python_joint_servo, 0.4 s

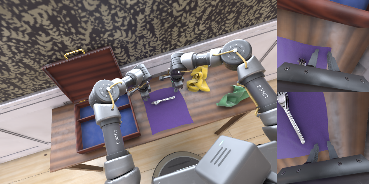R joints 101 5 -122 77 -62 17 73, 587 -96 13, 1 0 -100, 100 0 1, 29. L joints 103 6 -125 78 -59 18 73, 590 108 13, 1 0 -100, 100 -1 1, 29. Torso joints 608. Base. Camera 128 145 883, 51 -1 -86, -26 -95 -15
right.servo_j([1.763, 0.087, -2.126, 1.342, -1.083, 0.299, 1.280])
right.gripper.move(0.029)
left.servo_j([1.789, 0.100, -2.182, 1.366, -1.030, 0.318, 1.279])
left.gripper.move(0.029)
torso.move(0.608)
base.move(0.000, 0.000, 0.000)

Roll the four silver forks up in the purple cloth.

right.servo_j([1.761, 0.090, -2.125, 1.350, -1.082, 0.293, 1.284])
right.gripper.move(0.019)
left.servo_j([1.786, 0.101, -2.181, 1.372, -1.029, 0.313, 1.283])
left.gripper.move(0.019)
